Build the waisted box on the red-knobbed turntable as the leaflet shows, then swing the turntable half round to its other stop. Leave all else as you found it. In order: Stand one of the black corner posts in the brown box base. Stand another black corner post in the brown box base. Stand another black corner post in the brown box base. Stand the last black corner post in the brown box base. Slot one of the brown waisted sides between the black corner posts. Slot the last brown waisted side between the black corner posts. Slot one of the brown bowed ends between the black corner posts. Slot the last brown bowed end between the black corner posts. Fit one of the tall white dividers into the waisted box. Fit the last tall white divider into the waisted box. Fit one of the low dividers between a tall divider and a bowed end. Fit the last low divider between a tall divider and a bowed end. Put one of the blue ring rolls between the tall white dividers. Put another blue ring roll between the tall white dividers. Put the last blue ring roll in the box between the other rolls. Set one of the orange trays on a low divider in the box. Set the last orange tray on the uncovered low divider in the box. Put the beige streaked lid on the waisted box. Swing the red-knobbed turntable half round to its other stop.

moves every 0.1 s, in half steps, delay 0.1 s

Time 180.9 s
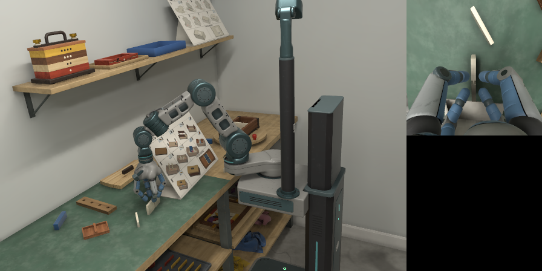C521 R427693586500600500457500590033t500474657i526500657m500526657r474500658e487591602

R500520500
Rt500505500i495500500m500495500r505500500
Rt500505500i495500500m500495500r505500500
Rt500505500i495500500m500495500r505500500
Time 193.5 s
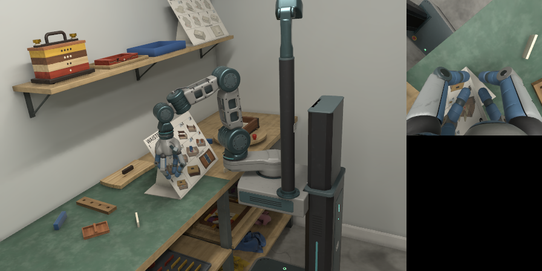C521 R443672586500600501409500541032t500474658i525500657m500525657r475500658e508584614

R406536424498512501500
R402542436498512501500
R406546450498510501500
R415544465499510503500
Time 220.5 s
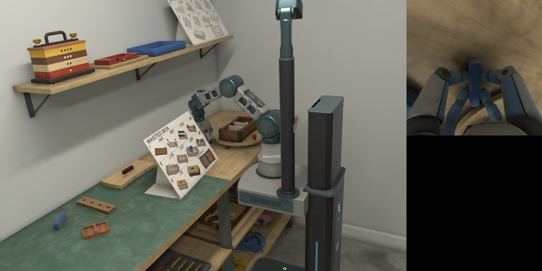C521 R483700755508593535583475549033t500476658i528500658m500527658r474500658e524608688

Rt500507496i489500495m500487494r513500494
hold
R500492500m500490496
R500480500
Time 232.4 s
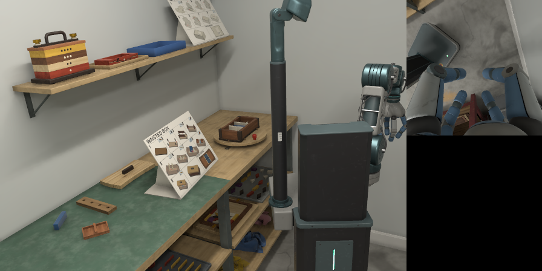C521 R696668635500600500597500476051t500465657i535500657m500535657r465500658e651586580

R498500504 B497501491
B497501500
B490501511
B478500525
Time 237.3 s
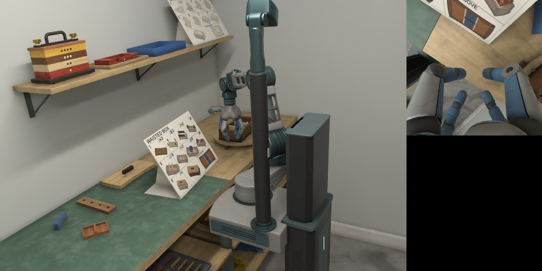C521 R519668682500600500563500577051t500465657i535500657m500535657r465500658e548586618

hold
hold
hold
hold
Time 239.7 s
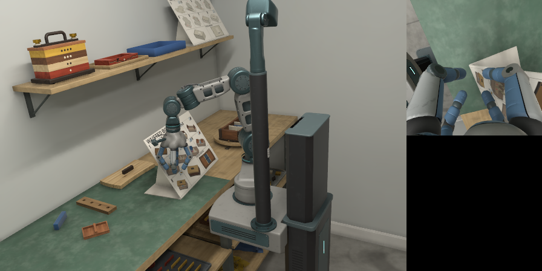C521 R450667596494600500498500600051t500465657i535500657m500535657r465500658e520584606

R411504419501478506500
R402508431500476507500
R392512446501476509500
R385516462504476510500
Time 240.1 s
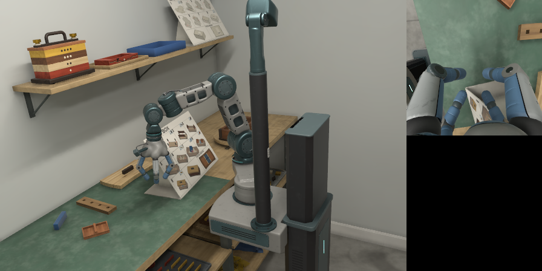C521 R430668580491600500482498598051t500465657i535500657m500535657r465500658e500588601

R383520478505476511500e410534471
R381524489503478512500e413540476
R381524497503478512500e413542480
R378524500503478512500
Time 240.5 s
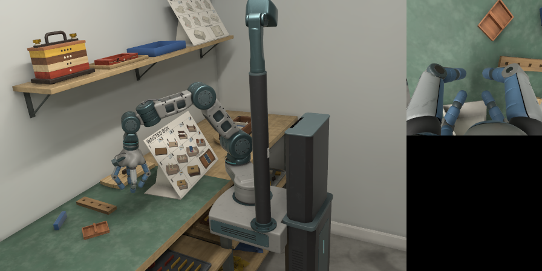C521 R405672575484599500466494594051t500465657i535500657m500535657r465500658e481596595

R378524500506478513500
R379524501506480513500
R379524501506480513500
R379524501506478513500
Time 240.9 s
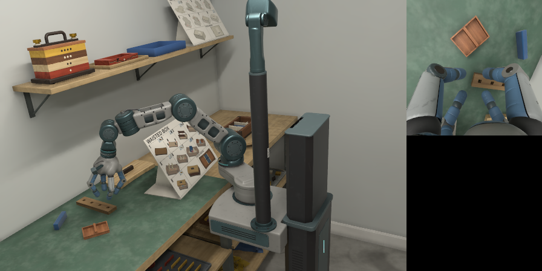C521 R379677574477597500452488587051t500465657i535500657m500535657r465500658e461605590

R378524500506478513500
R381524500508480514500
R391522501507482512500
R405518502506484510500
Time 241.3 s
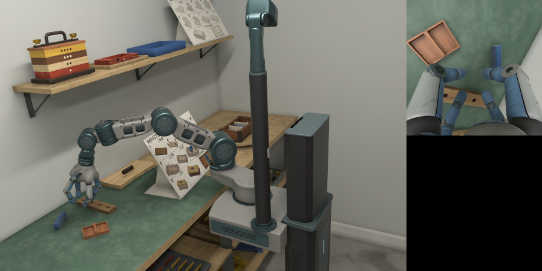C521 R354682573470595501440480578051t500465657i535500657m500535657r465500658e443617585

R428514504505488509500
R451510504504492507500
R477502505
R493500504
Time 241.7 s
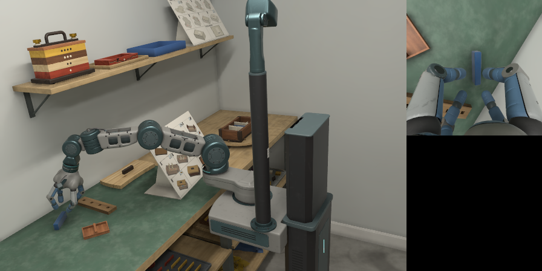C521 R340685573466594501435476572051t500465657i535500657m500535657r465500658e434623581

R499498503499500503500
hold
hold
R485518495
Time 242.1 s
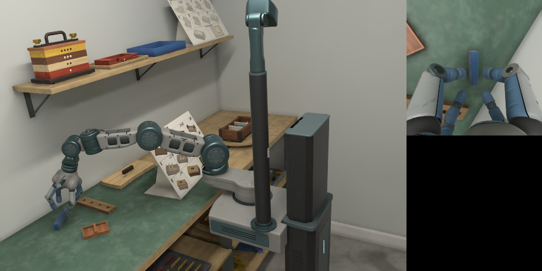C521 R340685573464593501435475572051t500465657i535500657m500535657r465500658e435623582

R472538489
R470554485
R479554489e484540489
R491548496e493530497
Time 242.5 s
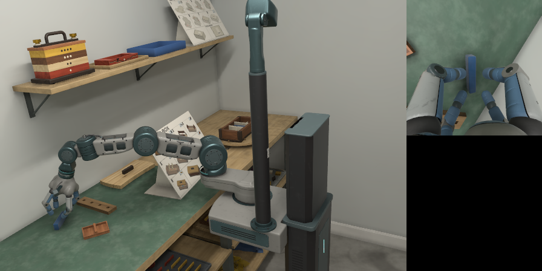C521 R335693571465594501435475572051t500465657i535500657m500535657r465500658e430631578

R496538500e498518501
R500522500e501508502
Re501506502
Rr499500500
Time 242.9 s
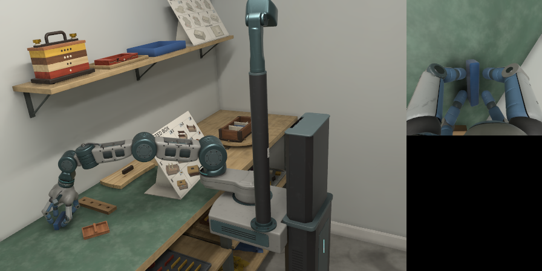C521 R334700571464593501436475572051t500465657i535500657m500535657r466500657e429634578

Rt500504500i496500500m500495500r505500500
hold
Rt500504500i496500500
Rt500504500i496500500m500495500r505500500
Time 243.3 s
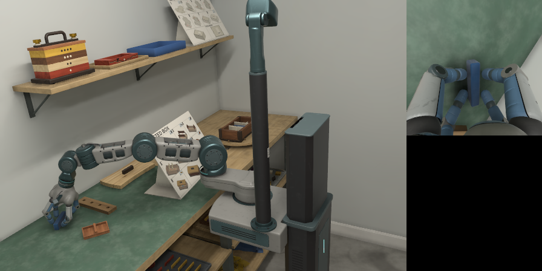C521 R334700571465593501435475572044t500469657i532500657m500531657r470500657e429634578

Rt500504500i496500500r505500500
Rt500504500i496500500m500496500r505500500
Rt500504500i496500500m500500501r500500501
Rt500504500i496500500m500501500r499500500
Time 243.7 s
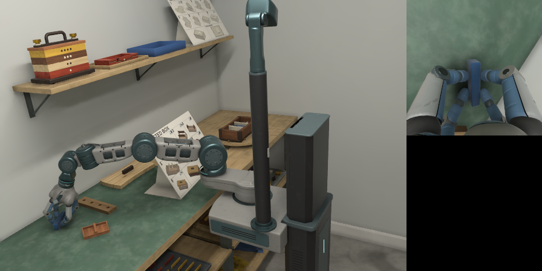C521 R334700571464593501435475572036t500473657i528500657m500528658r474500658e429634579

Rt500501499i498500499m500496498r504500498
Rt500503498i494500497m500491497r510500496
Rt500506497i489500495m500487495r513500495
Rt500507497
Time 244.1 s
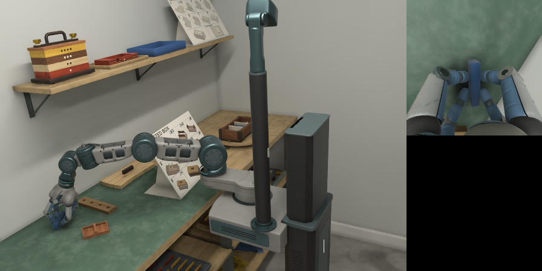C521 R334700571464593501435475572032t500475656i526500657m500526657r476500657e429634579

Rm500491496
hold
hold
R500484500t500505498
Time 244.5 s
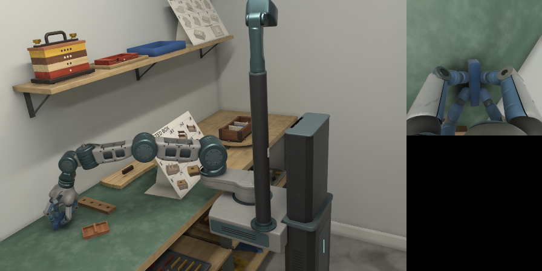C521 R334700571464593501436475572030t500476656i525500656m500525656r476500657e429634579

R507468500
R535454500502498499500
R571448501502496499500
R599446501502494496500
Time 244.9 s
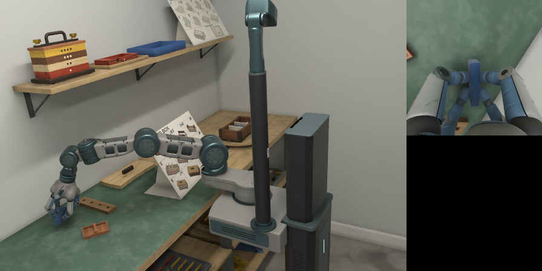C521 R341692571465593501434474571030t500476656i525500656m500525656r476500657e436625581

R613450501501494495500
R616452497501494495500
R617452499501494495500i491499497r511499496
R619450500502494492500i491499497m501491497r511499496
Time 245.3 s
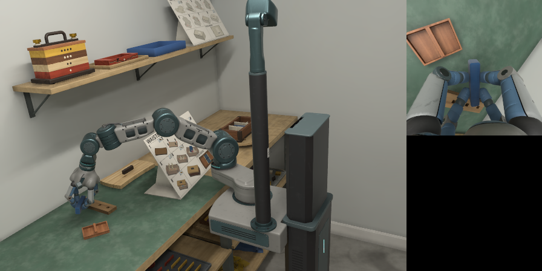C521 R365681571466594501431475568030t500476656i525500656m500525656r476500657e456609587

R619452500502494492500i492498497m501491497r511498496e596446523
R617452499502492492500i492498497m501491497r511498495
R618452501502492492500i492498497m501491497r511498495
R616452502500494493500i492498496m501491496r511498495
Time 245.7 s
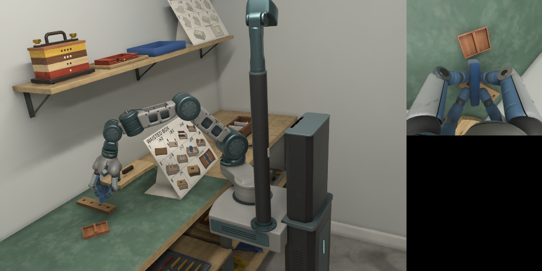C521 R390671570470595501426477563030t500476656i525500656m500525657r476500657e477597592

R617454504500494493500i492498496m501491496r511498495
R619456514502494492500i492498496m501491496r511498495
R618460524502492492500i492498497m501491497r511498495
R615466538502492492500i492498497m501492497r511498495
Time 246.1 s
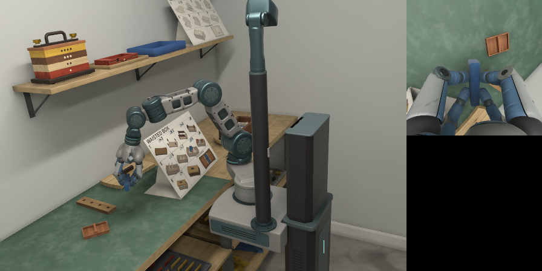C521 R415662573474596500423479560030t500476656i524500656m500525657r476500657e499588598

R611472552502492492500t500506498i492498497m501492497r511498495
R603478566502494492500i492498497m501491497r511498495
R598484576502494492500i492498497m501491497r511498495
R593492586503492493500i491498497m501492497r511498495
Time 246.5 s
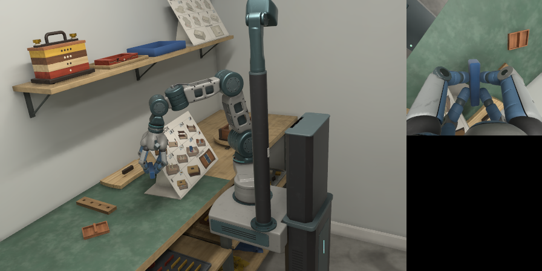C521 R437657586478597500419481555030t500476656i525500656m500525657r477500657e520583606

R587496592503492493500i491498497m501492497r511497495
R583500597500492493500i491497497m501492497r511497495
R581500598500494493500i491497497m501492497r511497495
R583500597502494492500i491497496m501492496r511497495
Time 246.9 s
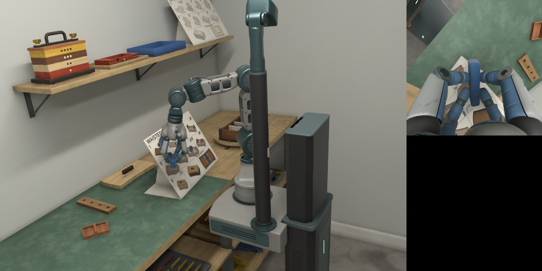C521 R456657606481598500415484550030t500476656i525500656m500525657r476500657e539583608

R583500594503494493500i491497496m501492497r511497495
R583500594501494495500i491497496m501492497r511497495
R583500594501492495500i492497496m501492497r511497495
R584500592503492493500i492497496m501492497r511497495
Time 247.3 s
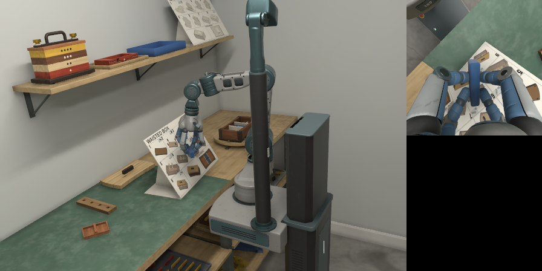C521 R474657625485599500412486546030t500476656i524500656m500525657r476500657e552583604

R586500591503494493500i492497496m501492497r511497495
R587500590501494495500i491497497m501492497r511497495
R589500589500494493500t500506497i491497497m501492497r511497495
R589500589503494493500i491497497m501492497r511497495
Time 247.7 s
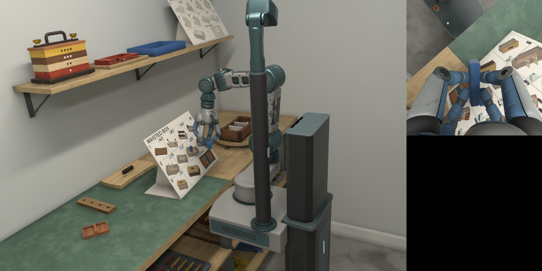C521 R492657644488599499409490541030t500476656i524500656m500525657r477500657e555583599

R591500587503494493500i491497496m501492497r511497495e505500509
R590500586503494493500i491497496m501492497r511497495
R593500584501494495500i491497496m501492497r511497495
R592500585501492495500i491497496m501493497r511497495
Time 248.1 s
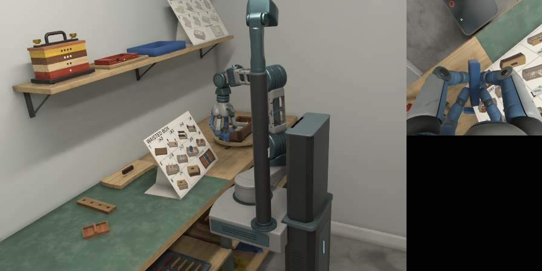C521 R512657662492600500407493536030t500476656i524500656m500525657r477500657e556583602

R593500584503492493500i491497496m501493497r511497495
R596504580503494493500i491497497m501493498r511497495
R592512575502494492500i491497497m501493498r511497495
R581528560502492492500i491497497m501493498r511497495
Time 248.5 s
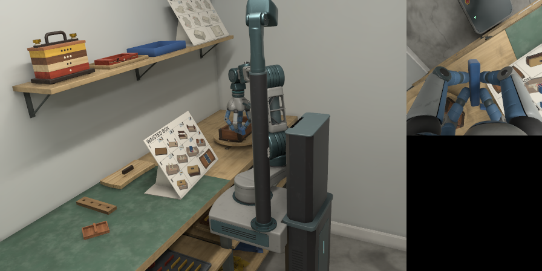C521 R533658679496600499405496531030t500476656i524500656m500525657r477500657e556584611

R564542540501492495500i491497496m501492497r511497495
R535544511501494495500i491497496m501492497r511497495
R509538492i491497496m502492497r511496495
R494522490i491497496m502492497r511496495
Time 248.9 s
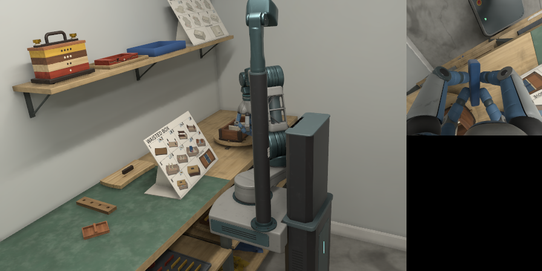C521 R542667682499600499404499526030t500476656i524500656m500525657r477500657e557586614

Ri491497496m502492497r511496495
Ri491496496m502493497r510496495
Ri491496496m502493497r510496495
Ri491496496m502493497r510496495
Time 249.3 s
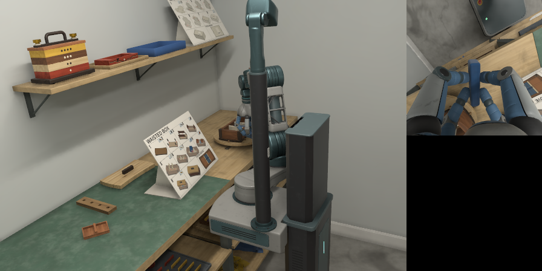C521 R542668682499600500404499527030t500476656i524500656m500525657r477500657e557586614

Ri491496496m502493497r510496495
Ri491496496m502493497r510496495
Ri491496496m502493497r510496495 B499500504
Ri491496496m502493497r510496495 B497500510
Ri491496496m502493498r510496496 B494500518
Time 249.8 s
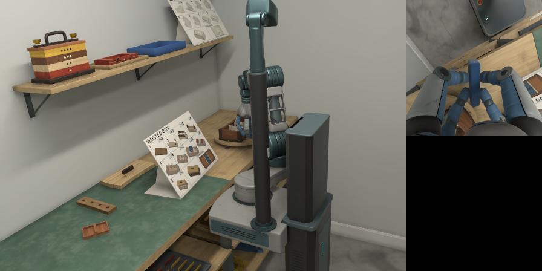C521 R541668682499600500403499526030t500476656i524500656m500525657r477500656e557586614

Ri491496496m502493498r510496496 B492500525
Ri491496496m502493498r510496496 B490500533
Ri491496496m502493497r510496496 B488500539
R499500498i491496496m502493497r510496496 B486499545
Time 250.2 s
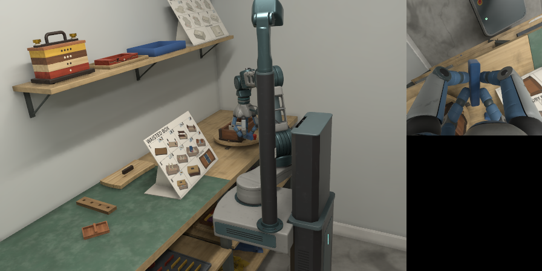C521 R534668680499600500402499518030t500476656i524500656m500525657r477500657e555586613

R499500498i491496496m502493497r510496496 B485499551
Ri491496496m502493497r510496495 B483499556
Ri491496496m502493498r510496496 B481499561
R500498500i491496496m502493498r510496496 B479499566
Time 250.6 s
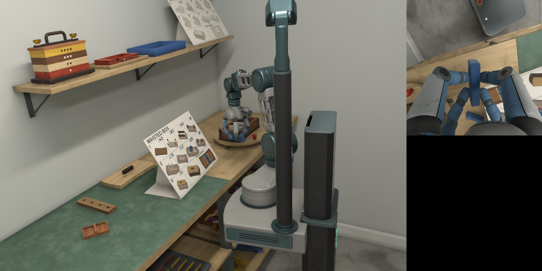C521 R521668673500600500400500502030t500476656i524500656m500525657r477500657e553586610

Ri491496496m502493498r510496496 B478498570
Ri491496496m502493497r510496496 B477498574
R500500500500498500500i491496496m502493497r510496496 B476498577
R500500500i491496496m502493497r510496496 B475498578
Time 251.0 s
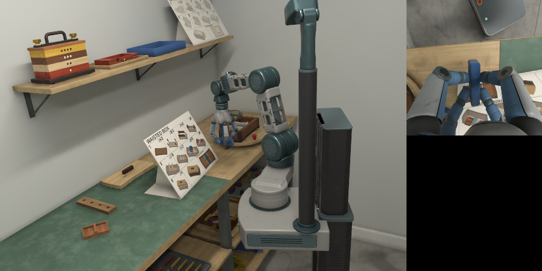C521 R505668661500600500402500480030t500476656i524500656m500525657r477500657e550586607

Ri491496496m502493497r510496495 B475498581
Ri491496496m502493497r510496495 B475498582
Ri491496496m502493497r510496495 B474498582
Ri491496496m502493497r510496496 B474498582
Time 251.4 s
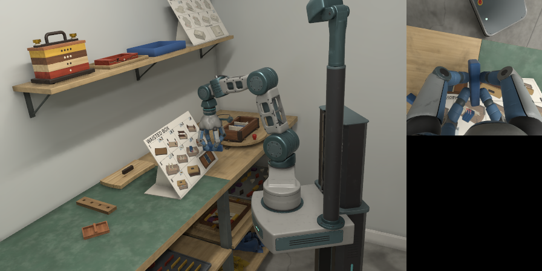C521 R491668644500600499410500456030t500476656i524500656m500525657r477500657e548586603

Ri490496496m502493498r510496496 B474498582
Ri490496496m502493498r510496496 B475498581
Ri490496496m502493498r510496496 B475498578
Ri491496496m502493497r510496496 B476498576
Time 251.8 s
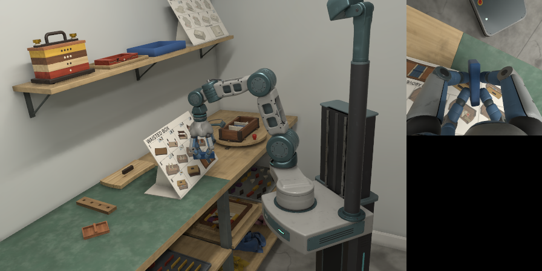C521 R482668624500600499424500435030t500476656i524500656m500525657r477500657e547586598

Ri490496496m502493497r510496496 B477498573
Ri490496496m502493497r510496496 B478498569
Ri490496496m502493497r510496495 B479498564
Ri490496496m502493497r510496495 B481498560
